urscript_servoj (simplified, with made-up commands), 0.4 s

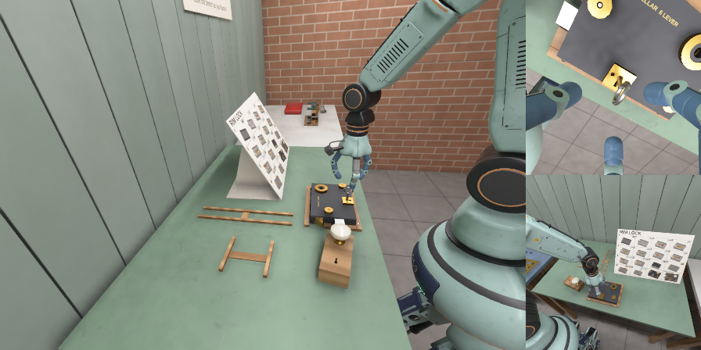R joints 36 1 135 6 38 46, 242 -183 135, -1 -1 -100, 6 -100 1, 58, tips 0 -38 146, 32 19 147, -32 19 147. Torso joints 274. Base. Camera 355 498 524, 21 -85 -49, -98 -21 -6
servoj([0.6227, 0.0104, 2.3560, 0.1089, 0.6710, 0.8088])
rq_move(150)
set_thumb([0.000, -0.038, 0.146])
set_index([0.032, 0.019, 0.147])
set_middle([-0.032, 0.019, 0.147])
set_torso([0.274])
set_base([0.000, 0.000, 0.0000])

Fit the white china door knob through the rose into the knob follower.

servoj([0.4033, -0.0876, 2.3965, 0.0774, 0.7156, 0.8181])
rq_move(141)
set_thumb([0.000, -0.040, 0.146])
set_index([0.034, 0.020, 0.147])
set_middle([-0.034, 0.020, 0.146])
